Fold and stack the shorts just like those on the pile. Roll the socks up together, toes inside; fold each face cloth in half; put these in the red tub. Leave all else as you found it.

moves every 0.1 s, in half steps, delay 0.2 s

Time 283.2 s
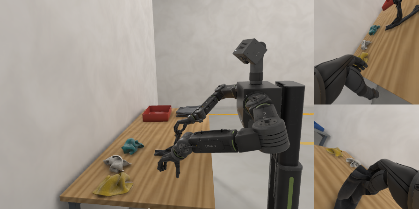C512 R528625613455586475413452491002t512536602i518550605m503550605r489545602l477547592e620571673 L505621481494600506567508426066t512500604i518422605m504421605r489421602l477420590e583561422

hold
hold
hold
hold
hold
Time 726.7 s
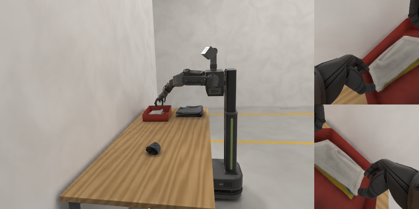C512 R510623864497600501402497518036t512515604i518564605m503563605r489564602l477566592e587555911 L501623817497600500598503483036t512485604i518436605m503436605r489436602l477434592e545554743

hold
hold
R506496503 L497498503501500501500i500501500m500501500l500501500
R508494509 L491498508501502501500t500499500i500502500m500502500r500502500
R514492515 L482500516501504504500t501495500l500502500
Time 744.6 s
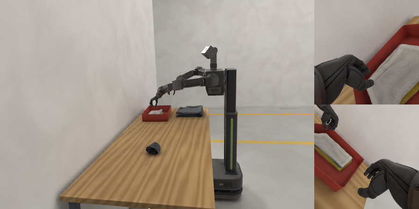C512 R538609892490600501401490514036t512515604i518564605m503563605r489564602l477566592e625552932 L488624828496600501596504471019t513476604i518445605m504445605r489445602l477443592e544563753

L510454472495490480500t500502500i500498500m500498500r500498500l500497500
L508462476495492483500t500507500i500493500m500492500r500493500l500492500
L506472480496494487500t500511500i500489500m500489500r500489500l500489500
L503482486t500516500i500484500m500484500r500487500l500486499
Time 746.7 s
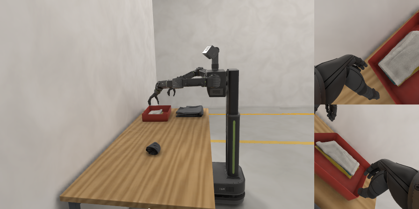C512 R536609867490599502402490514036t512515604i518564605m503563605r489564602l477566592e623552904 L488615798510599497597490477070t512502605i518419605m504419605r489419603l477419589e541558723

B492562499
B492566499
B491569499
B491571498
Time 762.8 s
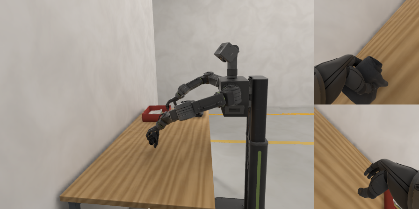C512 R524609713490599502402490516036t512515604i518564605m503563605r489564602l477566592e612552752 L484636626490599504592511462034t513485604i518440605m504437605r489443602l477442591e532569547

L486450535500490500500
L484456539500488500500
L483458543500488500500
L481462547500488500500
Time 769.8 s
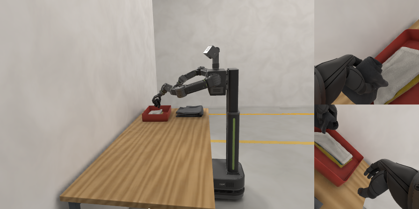C512 R544609892490599502402490515036t512515604i518564605m503563605r489564602l477566592e632552931 L495619828490599503597510479034t513485604i518440605m504437605r489443602l477442591e552583751

L500500497e535576538
L496500498e521542529
L494502503e506510519
L491500508e497490514
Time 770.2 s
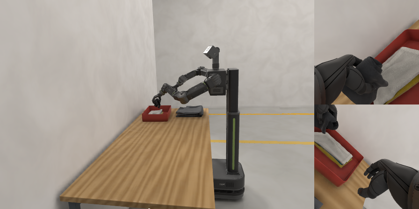C512 R544609892490599502402490515036t512515604i518564605m503563605r489564602l477566592e632552931 L494619828490599503597510479034t513485604i518440605m504437605r489443602l477442591e557595756

L488502514e492482515
L484502518500498503500e489478521
L482502522e489476524
L482504522e490476525
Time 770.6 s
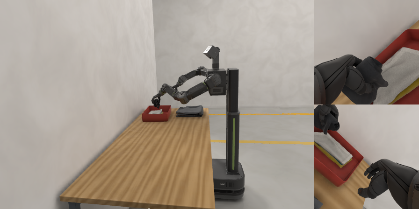C512 R544609892490599502402490515036t512515604i518564605m503563605r489564602l477566592e632552931 L492620830490599502597510479034t513485604i518440605m504437605r489443602l477442591e556594758

L481506520e492476527
L481508520501498501500e493476528
L481508520e496480531
L481510520e499484534
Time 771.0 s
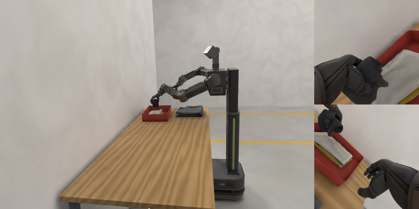C512 R544609892490599502402490515036t512515604i518564605m503563605r489564602l477566592e632552931 L489621834489599502597511480034t513485604i518440605m504437605r489443602l477442591e555590762

L482510519501498501500
L482512519
L482514519500498503500
L482514519
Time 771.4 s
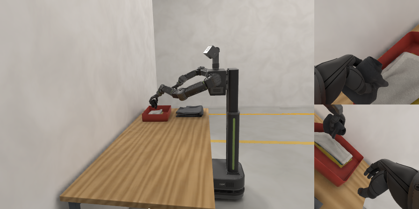C512 R544609892490599502402490515036t512515604i518564605m503563605r489564602l477566592e632552931 L486623837489599503598511481034t513485604i518440605m504437605r489443602l477442591e555588767

L482516519499498501500
L482516516
L482518516501498501500
L484520515
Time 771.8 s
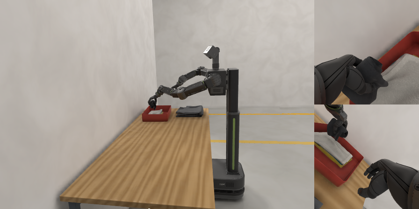C512 R544609892490599502402490515036t512515604i518564605m503563605r489564602l477566592e632552931 L483626840488599502598512482034t513485604i518440605m504437605r489443602l477442591e556586773

L484520512e505482541
L484522512e508478544
L485522511500500503500e509478546
L487524509e514480550
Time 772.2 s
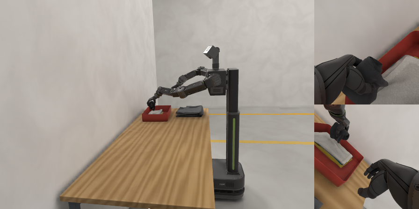C512 R544609892490599502402490515036t512515604i518564605m503563605r489564602l477566592e632552931 L480629843488599502598512482034t513485604i518440605m504437605r489443602l477442591e557584779

L488524508e518482555
L490524507
L494526505
L500528503500498503500
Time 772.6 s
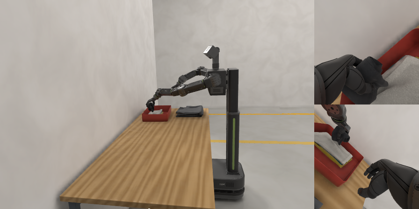C512 R544609892490599502402490515036t512515604i518564605m503563605r489564602l477566592e632552931 L477634845487599502598513482034t513485604i518440605m504437605r489443602l477442591e559582787

L506530500
L511528498e523500531
L514528495e512510513
L516526494e504512499
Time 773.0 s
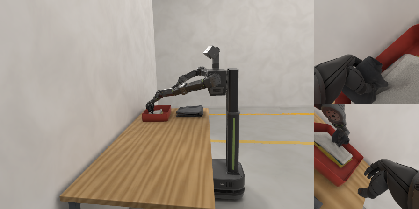C512 R544609892490599502402490515036t512515604i518564605m503563605r489564602l477566592e632553931 L477639846486599502598514483034t513485604i518440605m504437605r489443602l477442591e563580795

L517526495501500499500
L520526495500500497500
L520524495500500494500
L521520494e492516483
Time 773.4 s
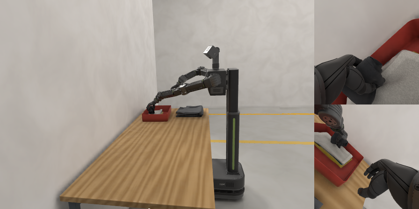C512 R544609892490599502402490515036t512515604i518564605m503563605r489564602l477566592e632552931 L478643846487599502598514483034t513485604i518440605m504437605r489443602l477442591e564582795

L519514494e488518473
L517510492500500497500e486518467
L514506492
hold
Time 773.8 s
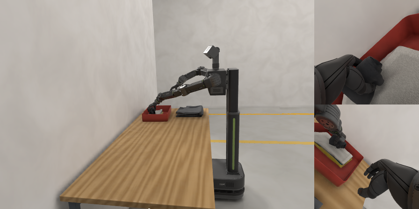C512 R544609892490599502402490515036t512515604i518564605m503563605r489564602l477566592e632552931 L481646846489599502598512483034t513485604i518440605m504437605r489443602l477442591e563584792

hold
hold
L506498497
hold
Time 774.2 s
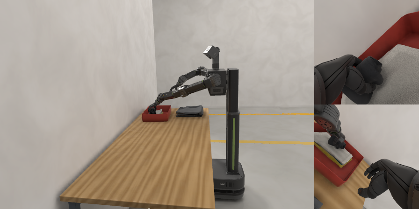C512 R544609892490599502402490515036t512515604i518564605m503563605r489564602l477566592e632552931 L482647846489599502598511483034t513485604i518440605m504437605r489443602l477442591e562586789

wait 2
Lt500499500i500500501r500499500l500499501
Lt500502500i500496500m500497500r500494500l500494501
Lt500505500i500492500m500494500r500490500l500489500
Lt500506500i500492499m500494500r500489500
Lt500506500i500493500r500491500l500492499
Lt500503500i500497500m500498500
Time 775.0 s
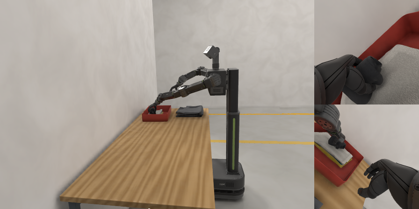C512 R544609892490599502402490515036t512515604i518564605m503563605r489564602l477566592e632552931 L482647846489599502598511483041t513488604i518434605m504433605r489436603l477435592e562586790

Ll500497500
hold
Lt500502500i500498500m500497500r500498500l500497500
hold
Lm500498500
hold
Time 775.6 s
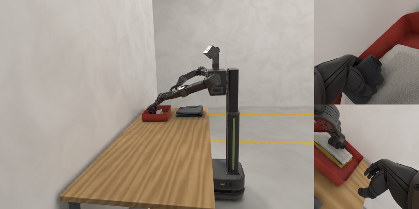C512 R544609892490599502402490515036t512515604i518564605m503563605r489564602l477566592e632552931 L482647846489599502598511483051t513493604i518429605m504429605r489429603l477427592e562586790

Lt500503500i500497500m500498500r500497500l500498500
hold
Lt500502500
hold
Lt500502500i500498500m500497500r500497500l500498499
hold
Lt500502500
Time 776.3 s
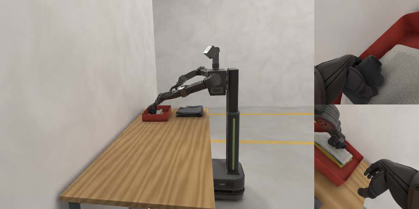C512 R544609892490599502402490515036t512515604i518564605m503563605r489564602l477566592e632552931 L482647846489599502598511483058t513496604i518425605m504425605r489425603l477424591e562586790

hold
Lt500503500i500497500m500497500r501498499l499495498
hold
Lm500498500
Lr500499500
Lt500503500i500497500m500498500r500497500l500496498
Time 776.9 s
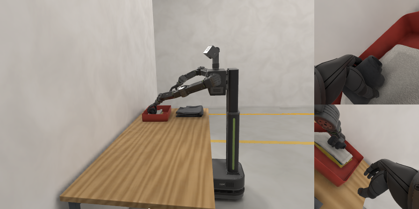C512 R544609892490599502402490515036t512515604i518564605m503563605r489564602l477566592e632552931 L482647846489599502598511483067t513501604i518421605m503421605r490420602l477422590e562586790

L505498493
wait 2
Lt500502500i500498500m500497500r500497500l499495498
L504496496
hold
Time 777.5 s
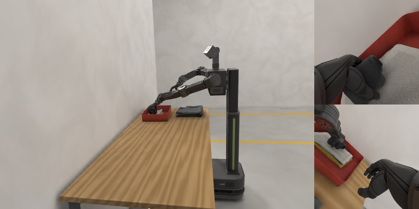C512 R544609892490599502402490515036t512515604i518564605m503563605r489564602l477566592e632552931 L482647845489599502598511483072t513503604i518418605m503419605r490418602l478421590e562586789

hold
Lt500503500i500498500m500497500r500498500l500498499
hold
Lt500502500
hold
Lt500502499i499498499m500498500r500497500l500498499
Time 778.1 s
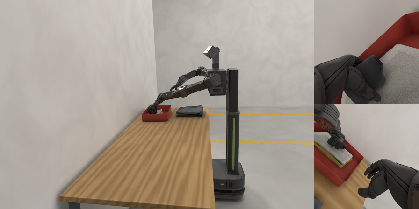C512 R544609892490599502402490515036t512515604i518564605m503563605r489564602l477566592e632552931 L482647845489599502598511483081t513508604i518414605m503414605r490414602l477415587e562586788

hold
hold
Lt500501500i500499500
hold
hold
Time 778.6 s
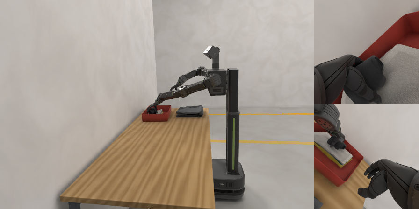C512 R544609892490599502402490515036t512515604i518564605m503563605r489564602l477566592e632552931 L482647845489599502598511483081t513510603i517412604m503412605r490411602l477413586e562586788

hold
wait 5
L504496496
L504492496
L504488496
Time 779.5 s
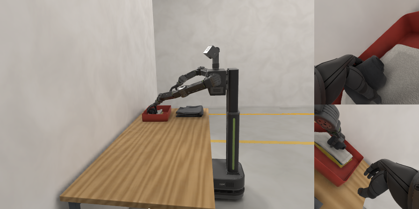C512 R544609892490599502402490515036t512515604i518564605m503563605r489564602l477566592e632552931 L482647845489599502598511483081t513510603i517412605m503412605r490411602l477413586e562586788

L504486496
L506486495
L506486495
L504484496
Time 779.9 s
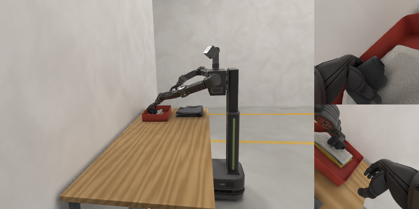C512 R544609892490599502402490515036t512515604i518564605m503563605r489564602l477566592e632552931 L482645845489599502598511483081t513510603i517412605m503412605r490411602l477413586e561586787

L504480496
L506476497
L506472495e486486485
L506472495e486482485
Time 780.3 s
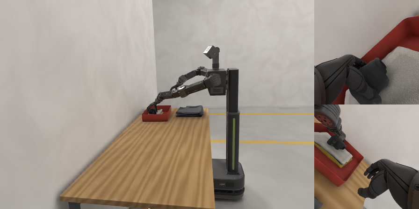C512 R544609892490599502402490515036t512515604i518564605m503563605r489564602l477566592e632552931 L482643845489599502598511483081t513510603i517412605m503412605r490411602l477413586e559585784

L506470495
L506470495
L506472495
L506470495
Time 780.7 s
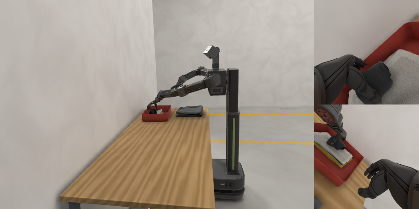C512 R544609892490599502402490515036t512515604i518564605m503563605r489564602l477566592e632552931 L483639845489599502598511483081t513510604i517412605m503412605r490411602l477413586e557583781

L509466492
L510464491
L513462488
L513462488
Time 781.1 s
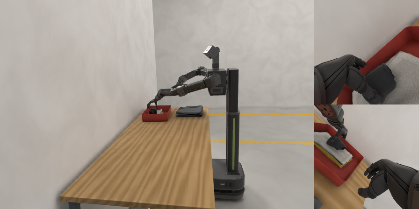C512 R544609892490599502402490515036t512515604i518564605m503563605r489564602l477566592e632552931 L483634844489599502598511483081t513510604i517412605m503412605r490411602l477413586e555581778

L513460488
L512466489
hold
hold
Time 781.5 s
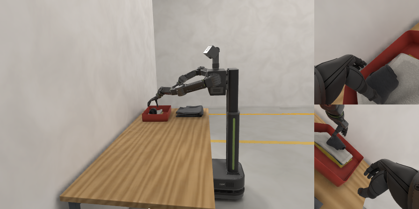C512 R544609892490599502402490515036t512515604i518564605m503563605r489564602l477566592e632552931 L485628843489599502598511483081t513510604i517412605m503412605r490411602l477413586e553580773

hold
hold
hold
R502498496t501498500i500501500m500502500r500502500l500501500 L506492492
Rt501497500i500502500m500503500r500503500l500502500 L510486488500502500500m500499500
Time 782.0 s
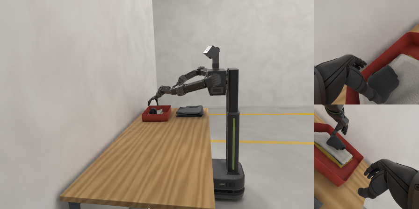C512 R544609892490599502402490515036t512515604i518564605m503563605r489564602l477566592e632552931 L486627843489599502598511483081t513510604i517412605m503412605r490411602l477413586e553579772

R502496493t500495500i500504500m500505500r500505500l500504500 L516476479
R503496492t500498500i500502500m501502500r500502500l500502500 L524468473i500499500
R505494490500500503500t500493500i500507500m501507500r500506500l500507499 L531462463
R505494490t500498500i500502500m500502500r500502500l500502500 L537456455499502499500t500501500r500499500l500499500
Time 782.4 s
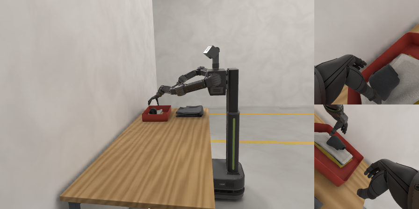C512 R544609892490599502402490515043t512512604i518567605m503567605r489568602l476569592e632552931 L487624841489599502598511482081t513510604i517412605m503411605r490411602l477413586e552579768

R505494490t500493500i500507500m500507500r500507500l500507499 L540456449e489484432
R503494489t500498500i500502500m500502500r500502500l501501500 L542456445e490476427
R503494489501502501500t500493500i500507500m500507500r500507500l501503499 L542462442500502500500e490464425
R503494489t500498500i500502500m500502500r500502500 L544468438500504500500e492456426
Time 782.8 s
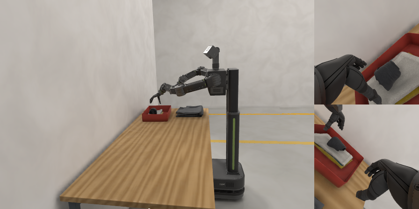C512 R544608891489599502402488515054t512506605i518573605m503573605r489573602l476575592e632552931 L493618834489599502598511481081t513511603i517412605m503411605r490410602l477414587e550577757

R505496490501500501500t500493500i500507500m500507500r500507500l500505498 L544470435e496452422
R505496490t500497500i500502500m500502500r500502500 L545474434500502500500e500452424
R505496490500500503500t500492500i500507500m500507500r500507500l499507497 L545476434500502500500e503450429
R505496490t500497500i500503500m500503500r500502500l500503499 L544478435500502500500e507448428
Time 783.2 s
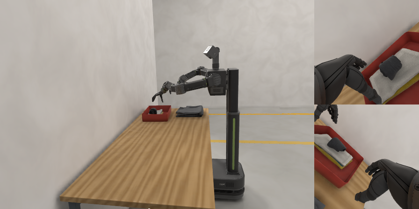C512 R545608889488599502402488516065t512501605i518578606m503578605r489579602l477578590e632552931 L499613824488599502597512480081t513511603i517412605m503411605r490410602l477414587e549570745

R503496489t500493500i500507500m500507500r500507500l500505498 L542480434500502500500e511450427
R503496489t500497500i500503500m500503500r500503500l500502499 L542482431500502500500e514452433
Rt500495499i500505499m500506500r501506500l500504498 L541484430500502500500e518462429
R503496492i500502500m500503500r501503500 L541486430500502500500
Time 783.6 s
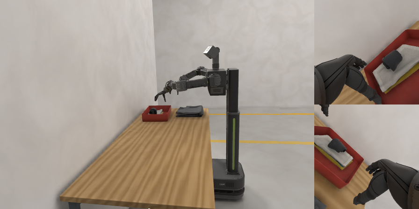C512 R545607888487599502402487516078t512494604i518585605m503584605r489585602l477584588e631552931 L506610814487599503597513479081t513511603i517412605m503411605r490410602l477414587e551562733

R505496493t500497499i500504499m500504500r500504500l500503498 L538490435500502500500
R505496493501500501500i500501500m500501500r500501500 L534492442
Rt501498499i500502499m500502500r500502500l500502499 L526496454500502500500
R502498496 L520498465
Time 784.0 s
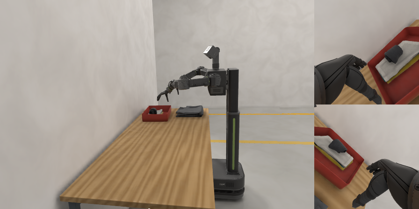C512 R545607887487599502402487516081t512491604i518588605m503588605r489589602l477587586e631552931 L512608804487599503597513478081t513511603i517412605m503411605r490410602l477414587e554559723

L512498478
Rt500499500m500501500
R501498499
hold
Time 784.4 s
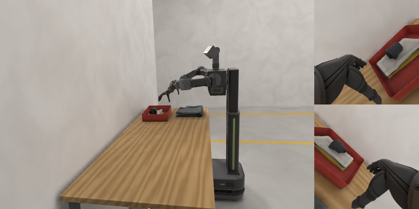C512 R545607887486599503402486516081t513490603i518589604m503589605r490590602l477588585e631552931 L514608800487599503596513477081t513511603i517412605m503411605r490410602l477414587e556559718

hold
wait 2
B496500500
B486500500
L506498497 B473500500
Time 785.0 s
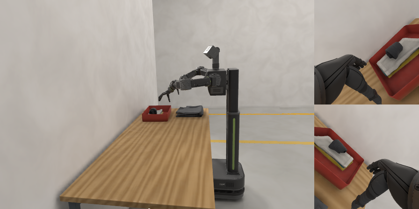C512 R545607887487599503402486516081t513489603i518589604m503589605r490590602l477588585e631552931 L514608800487599503596513477081t513511603i517412605m503411605r490410602l477414587e557559718

B460501500
B449501500
B442501500
B438500500
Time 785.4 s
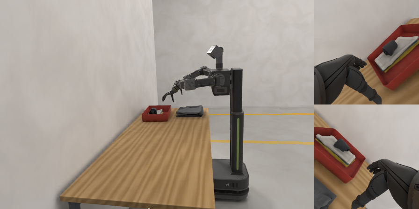C512 R561607883486599502402486516081t513489603i518589604m503590605r490590602l477588585e647552927 L530608796487599503596513477081t513511603i517412605m503411605r490410602l477414587e572559714

B436500500
B438500500
B444501500
B453501500
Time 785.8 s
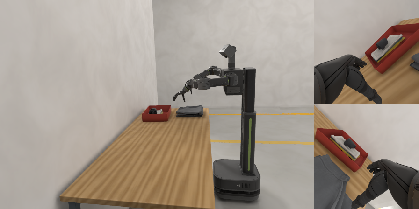C512 R587607877486599503402486516081t513489603i518589604m503590605r490590602l477588585e672552921 L556608790487599503596513477081t513511603i517412605m503411605r490410602l477414587e598559708

B463501500
L494502500500500500500 B475500500
L496502501
hold
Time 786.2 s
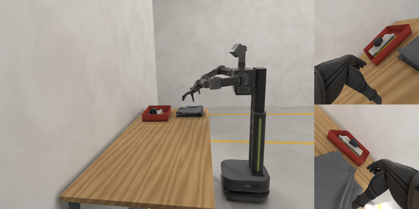C512 R604607873486599503402486516081t513489603i518589604m503590605r490590602l477588585e688552917 L573608786487599503596514477081t513511603i517412605m503411605r490410602l477414587e614559705

hold
hold
hold
hold
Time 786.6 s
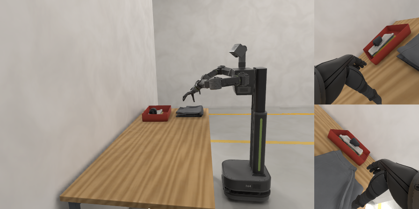C512 R602607873487599502402487516081t513489603i518589604m503590605r490590602l477588585e688552917 L571609787487599503596513477081t513511603i517412605m503411605r490410602l477414587e614559705

hold
hold
hold
hold
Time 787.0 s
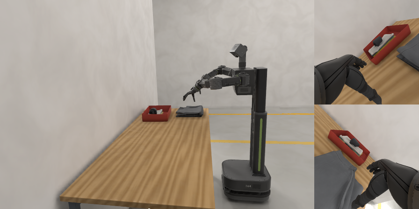C512 R603607873486599503402486516081t513489603i518589604m503590605r490590602l477588585e689552917 L572608786487599503596514477081t513511603i517412605m503411605r490410602l477414587e615559705

hold
hold
hold
hold
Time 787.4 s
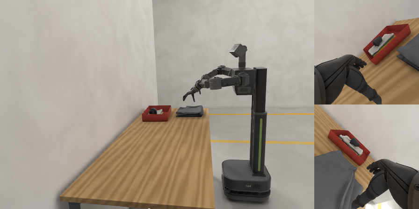C512 R603607873486599503402486516081t513489603i518589604m503590605r490590602l477588585e689552917 L572608786487599503596514477081t513511603i517412605m503411605r490410602l477414587e615559705

hold
hold
hold
hold
